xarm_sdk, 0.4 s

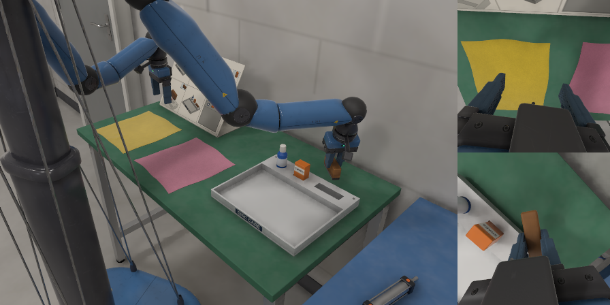R 414 -621 90, 26 14 -96, 48 -88 0, 25. L 534 78 154, 0 0 -100, -56 -83 1, 94. Base. Camera -649 -714 766, 78 33 -53, 39 -92 -1
right.set_servo_cartesian([413.7, -621.4, 90.3, 180.0, -17.2, 28.9])
right.set_gripper_position(228)
left.set_servo_cartesian([534.0, 77.6, 154.5, 179.6, 0.1, -33.7])
left.set_gripper_position(850)
base.move(0.0, 0.0, 0.0)

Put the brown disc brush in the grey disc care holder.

right.set_servo_cartesian([379.3, -625.9, 90.5, 180.0, -17.3, 45.0])
right.set_gripper_position(157)
left.set_servo_cartesian([534.4, 116.6, 141.6, 180.0, -0.2, -49.9])
